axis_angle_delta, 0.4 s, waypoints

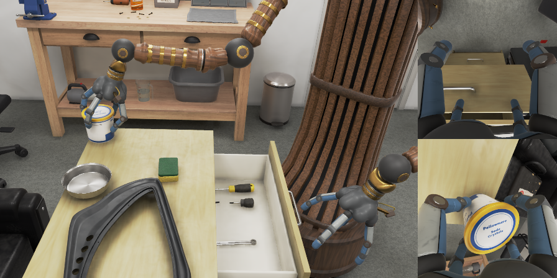R 806 -594 280, 36 -18 -91, 27 -92 29, 108, tips 0 -62 179, 64 0 179, 0 66 179, -64 0 179. L 578 266 132, 28 -32 -91, 11 95 -30, 195, tips 0 110 179, 110 0 179, 0 -110 179, -110 0 179. Camera 1451 483 996, -64 -54 -55, -66 75 3

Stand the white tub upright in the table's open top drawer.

right position: 0.0 0.1 0.0; gripper: 8.9; thumb: 0.0 1.3 -0.2; index: -1.9 0.0 -0.3; middle: 0.0 -1.6 -0.2; ring: 1.8 0.0 -0.3
left position: 0.0 0.0 0.0
